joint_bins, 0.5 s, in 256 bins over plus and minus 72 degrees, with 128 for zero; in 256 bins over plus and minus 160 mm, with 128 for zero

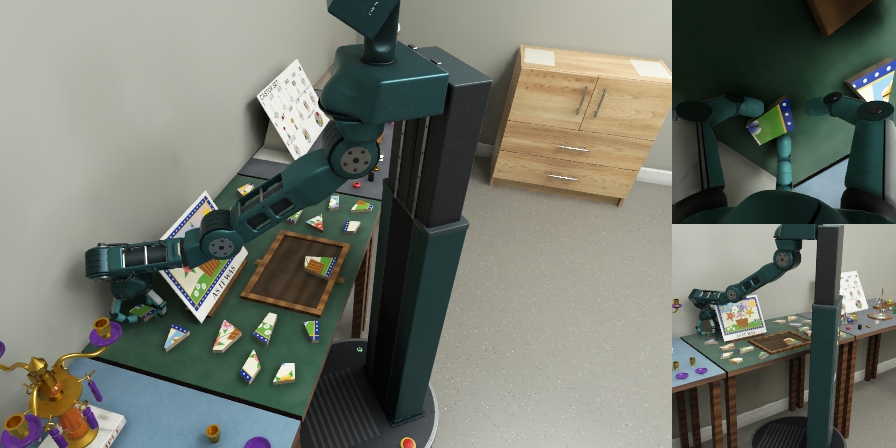R joints 10 50 38 -36 -98 -91, 566 -141 11, -14 10 -99, 25 97 6, 51, tips 0 -34 138, 29 17 139, -29 17 139. Torso joints 598. Base. Camera 423 783 952, -29 -73 -62, -93 36 2

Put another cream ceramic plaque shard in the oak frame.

128 128 127 128 128 128 71 128 133 126 124 126 125 132 126 125 128 128 128 128
